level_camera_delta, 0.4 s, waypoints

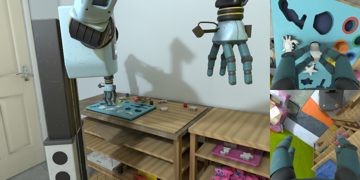R 236 91 535, 0 100 0, -4 0 100, 112, tips 19 -66 131, 19 66 131, -19 66 131, -19 -66 131. L -192 399 1416, 0 100 0, 41 0 91, 22, tips 19 19 130, 19 -19 131, -19 -17 130, -19 18 130. Base. Camera 452, -1 22 98, 100 4 0

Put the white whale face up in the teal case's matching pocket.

R500500500i500500500m500500500r500500500 L500508500500502500485t500493498i500512496m500510497r500489496 B500500500
